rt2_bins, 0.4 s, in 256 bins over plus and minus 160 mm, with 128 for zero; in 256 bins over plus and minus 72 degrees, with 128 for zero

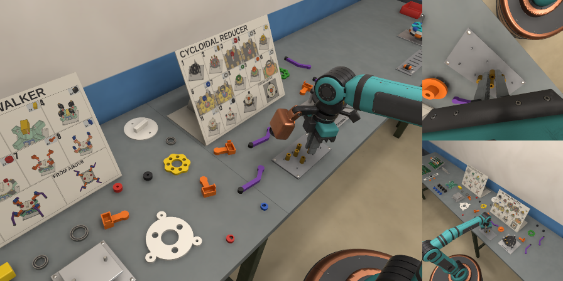R 456 141 48, 0 0 -100, -97 25 0, 13. Base. Camera -38 772 741, 63 -36 -69, -43 -90 7

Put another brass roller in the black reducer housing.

0 147 94 167 128 128 129 255 128 128 128
